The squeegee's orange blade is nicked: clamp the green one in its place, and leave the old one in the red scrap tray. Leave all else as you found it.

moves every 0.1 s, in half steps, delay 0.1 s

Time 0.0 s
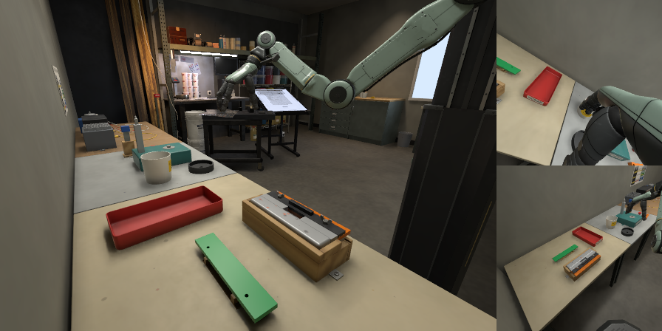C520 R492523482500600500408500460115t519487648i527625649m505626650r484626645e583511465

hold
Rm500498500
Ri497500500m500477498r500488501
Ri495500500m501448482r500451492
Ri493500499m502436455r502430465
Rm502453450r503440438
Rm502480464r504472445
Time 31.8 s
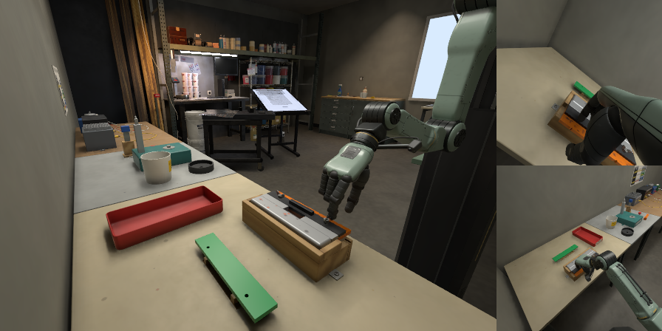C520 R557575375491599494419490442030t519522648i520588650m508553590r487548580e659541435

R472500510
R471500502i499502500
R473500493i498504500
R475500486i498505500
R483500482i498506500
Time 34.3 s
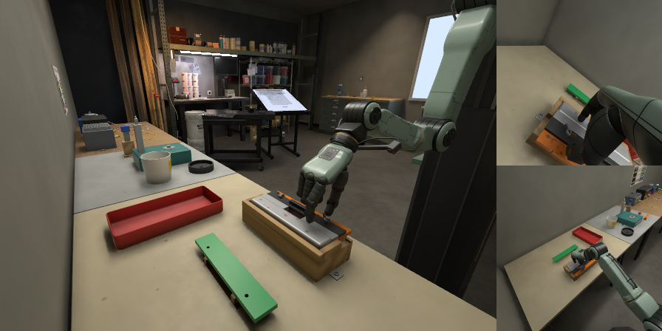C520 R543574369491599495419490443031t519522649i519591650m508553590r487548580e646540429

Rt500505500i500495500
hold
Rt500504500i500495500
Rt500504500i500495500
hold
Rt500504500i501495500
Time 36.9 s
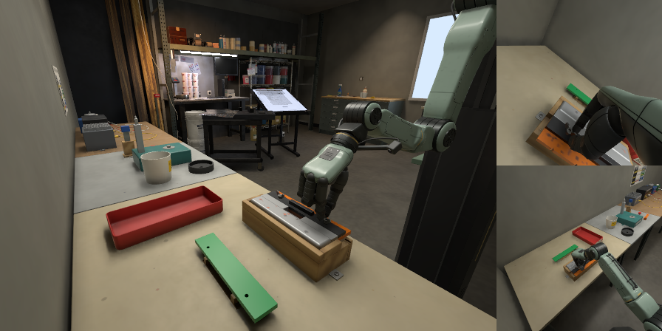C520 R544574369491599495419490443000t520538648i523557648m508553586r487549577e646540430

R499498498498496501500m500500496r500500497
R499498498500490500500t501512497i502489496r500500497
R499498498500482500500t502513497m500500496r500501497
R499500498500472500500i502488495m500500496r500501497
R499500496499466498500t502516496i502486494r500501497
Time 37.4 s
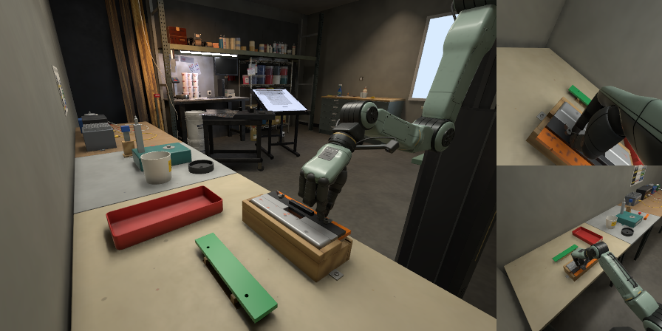C520 R543574369492599493427489432000t519539648i523557649m508553580r486549572e644539429

R497498497499464498500m500500497r500501497
R499498496500464500500
R499496498500464500500t503514496m500501498r500501498
R499496498500466500500
R498494499499472498500
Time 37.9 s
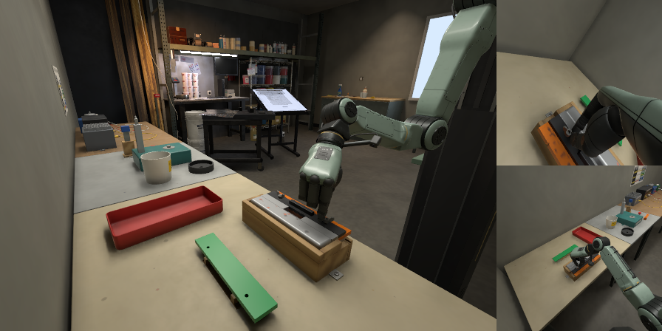C520 R543573367494599491451489413000t519541648i523557649m508553577r486551568e635537428

R500490500499484498500
R500488500500492500500
R500492500
hold
hold
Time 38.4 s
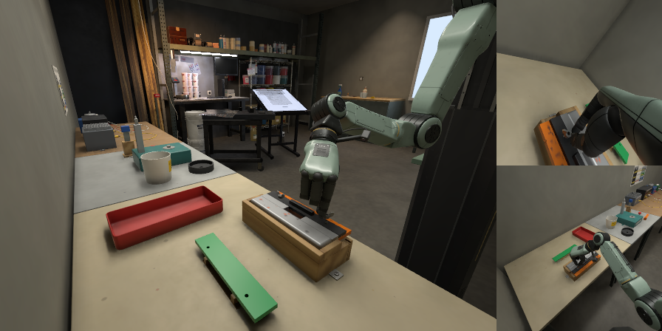C520 R543571367495599490462489408000t518541648i523557649m508554576r486551568e632536428

hold
R503494495500504500500
R511488487500506500500
R527492468500514500500t505514496r500501499
R540498450500524500500
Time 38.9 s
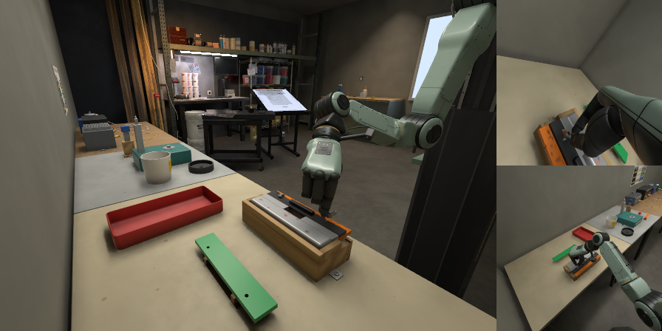C520 R545570364495599490456489411000t518541648i523557649m508554576r486551568e635537427

R551500435500530500500
R557500429500532500500
R555506429500534500500
R549516437498532501500
R537542453498522501500
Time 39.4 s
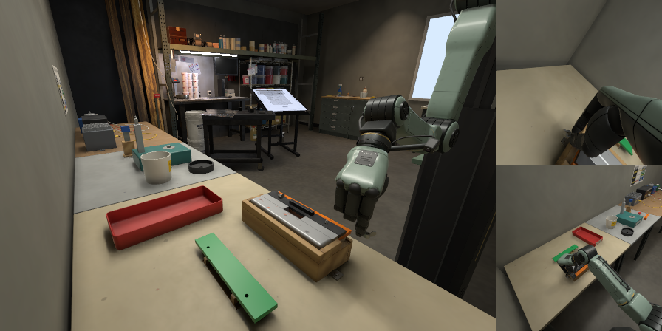C520 R559572346493599493431490428000t518541648i523557649m508554576r486552567e647539425

R525566468500512500500
R512580484t506515496i502487495
R503580495
R500562500498500501500
R501540502
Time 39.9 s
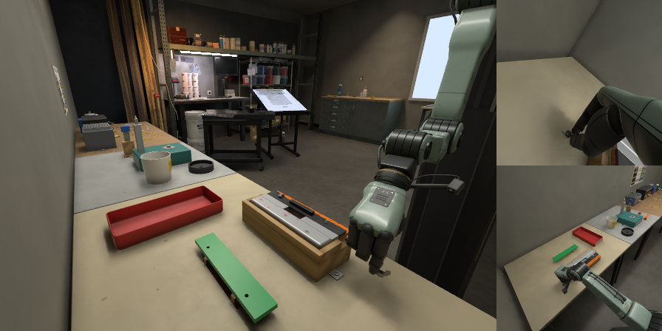C520 R563591341493599493427490432000t518539649i524555648m508554576r486552567e650540426

R501526502t506517495i502490496
R501516502
R498508501
hold
R500504500
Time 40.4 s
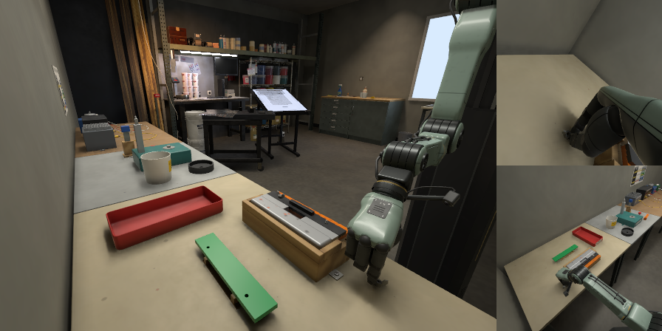C520 R563594341492599493428489432000t519540649i524555648m508554576r486552567e650540426

hold
Rt505513497i501492497
Rt502504499i500497499
R500506500t500499500i500501500
hold
Rt500499500i500501500
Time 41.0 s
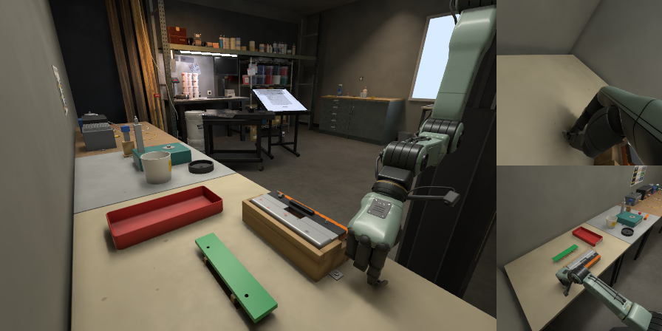C520 R563594341492599492428489432000t518538649i525555648m508554576r486552567e650540426

Rt501499500
R501502504t501497500i500504502
R501492504t501493500i498515503m500499504r500498504
R501476502t501490500i497523501m500499508r500497507
R500446500t501490500i496522500m500498509r500498509
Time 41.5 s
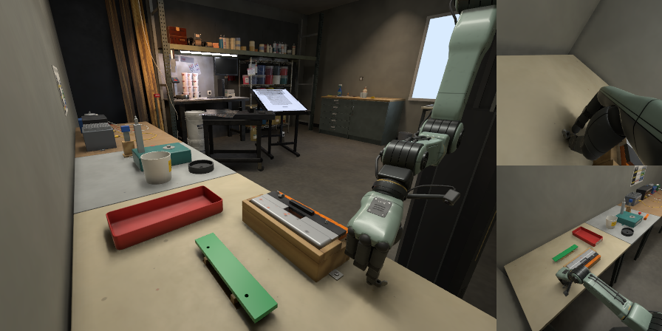C520 R563592341492599493428489432010t519532649i523568650m508553580r486550571e650540426

R500424500t500491500i497515499m500500507r500499507
R496410507t500491500i498511500m500500503r500500505
R491408519t500490500i499509500m500500503r500499503
R478430547502502499500t500492500i499508500m500500503r500500502
R466460575502506499500t500496500
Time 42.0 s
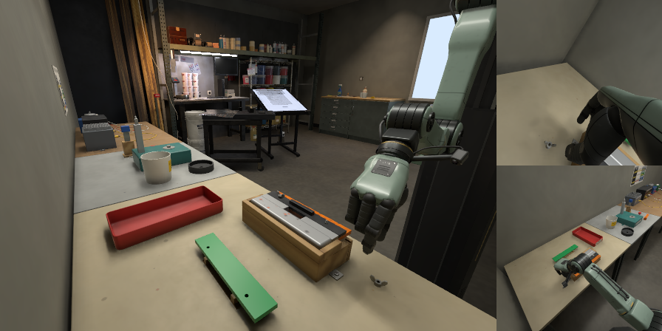C520 R559569349492599493427489433035t519517649i520590650m508552589r486548579e649540426

R460484591499506498500t500499500r500500501
R458496596500506500500t500502500
R458500596502506499500t500503500
R459502594502506499500t500503500
R459502594502506499500t500503500
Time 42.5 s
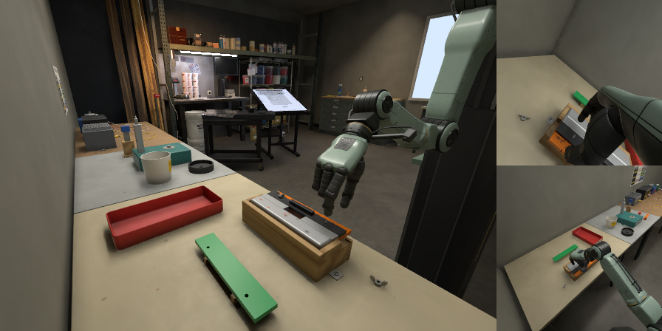C520 R549568372492599493423489437034t519519649i520591650m508552589r486548580e649540432

R459500594502506499500t500503500
R457500594502506499500
R457500594502506501500
R459500594501508502500
R463504587
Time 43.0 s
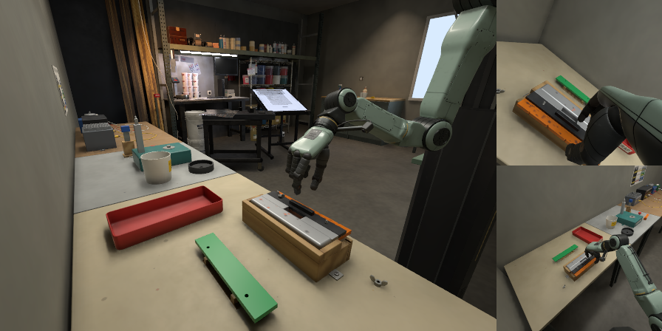C520 R538568398491599493420489441031t519521649i520591650m508552589r486548580e646540435

R475520561502504499500
R486536533
R495536512
R497526503
R494514508
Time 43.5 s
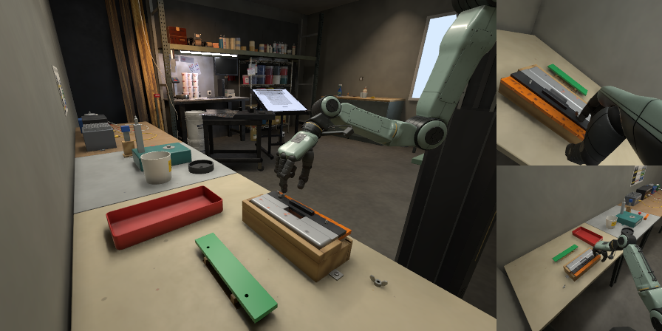C520 R534575407492599494419490442031t519521649i520591650m508552589r486548580e644540437

R485504512
R475500509
R471500500
R473498491
R477500485i499503501
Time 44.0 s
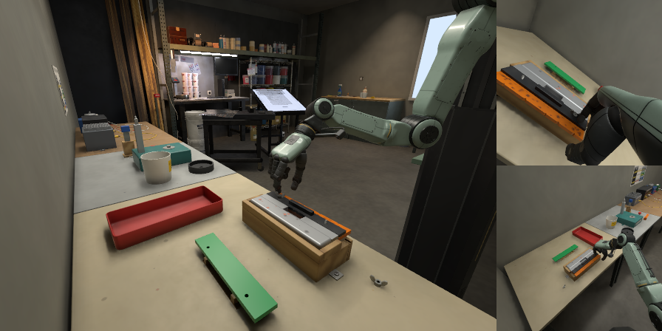C520 R527576408491599494419489442030t519521649i520588649m508552589r486548580e639538437

R485500481i499504501
R494500479i499504501
R504500476i500503500
R510500477
R520500480
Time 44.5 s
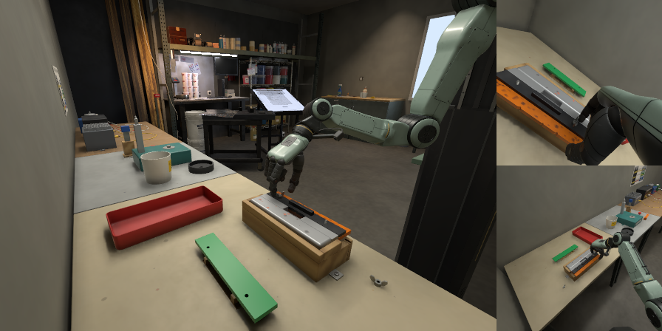C520 R527576403491599494419490443032t519522649i519592650m508552589r486548580e638538435

R525500487
R529500494i501500500
R529500500i501498500
R527500507i501496500
R522500513i501494500
